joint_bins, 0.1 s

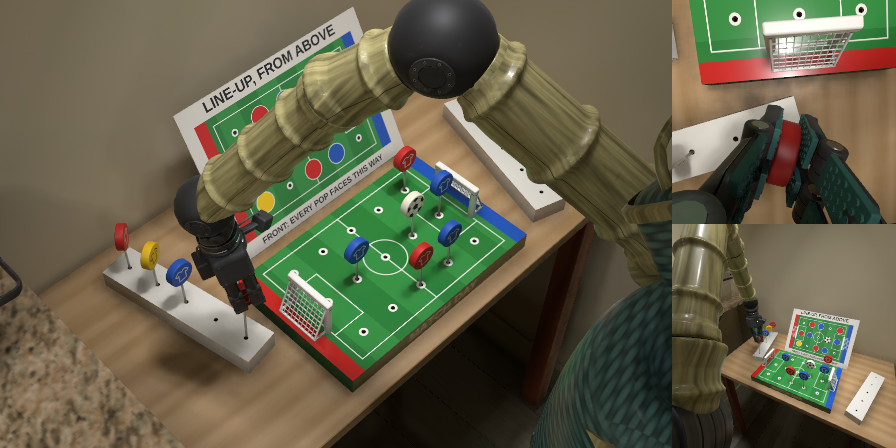R joints 136 -16 14 98 -8 -45 147, 712 -1 152, -10 -16 -98, -87 50 0, 14. Torso joints 669. Camera 10 686 1462, 39 -52 -76, -79 -61 0

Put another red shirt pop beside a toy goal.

134 132 129 133 124 126 122 26 129
